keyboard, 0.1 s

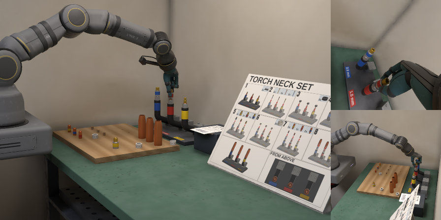R 22 233 1606, 0 100 3, 46 -2 89, 5, tips 9 27 104, 17 52 105, 6 37 59. Base. Camera 396, 0 18 98, 100 -1 0

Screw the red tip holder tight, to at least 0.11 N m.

> x5 thumb 1 0 0
